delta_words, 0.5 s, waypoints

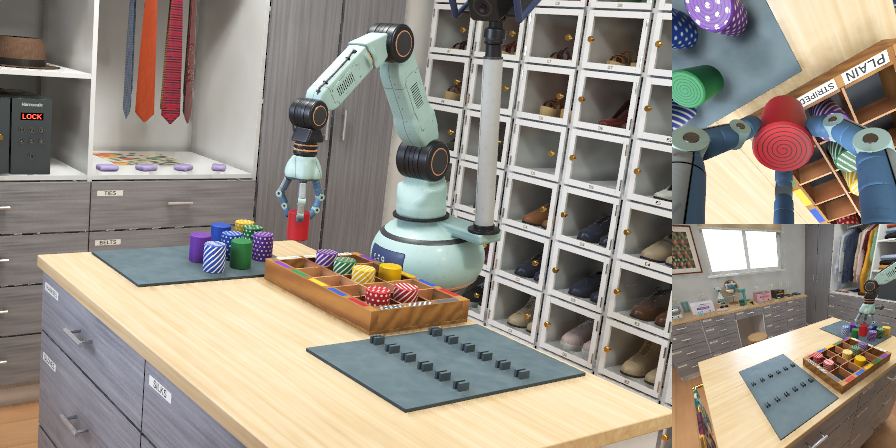R -49 437 2183, 0 100 0, 90 0 -43, 47, tips 0 -32 146, 26 15 146, -28 16 146. Base. Camera 601, 2 20 98, 100 -10 0

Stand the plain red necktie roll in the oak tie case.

R right 151 near 112 tipaway 0 close 14t500522491i472484485m529483485 B500500500
